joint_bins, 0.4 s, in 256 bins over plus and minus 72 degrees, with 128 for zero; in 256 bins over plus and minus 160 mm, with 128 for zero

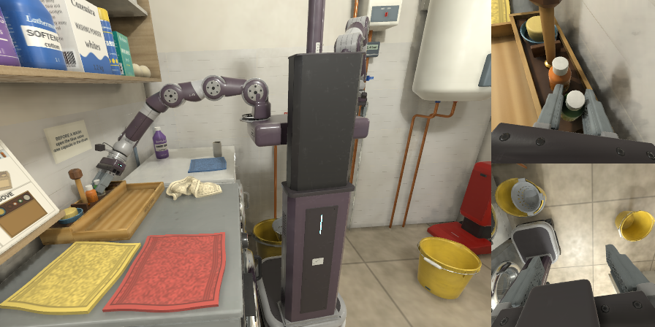R joints 43 10 37 96 0 37 -43, 322 -432 206, 0 0 -100, 0 -100 0, 94. L joints 85 82 3 51 -74 42 -64, -28 818 72, -61 44 -66, 59 81 -1, 31. Torso joints 813. Base. Camera -848 352 416, 93 -12 -34, -14 -99 -4

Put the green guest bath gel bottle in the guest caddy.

128 128 128 128 128 128 128 255 128 127 129 129 127 128 130 123 128 128 128 128
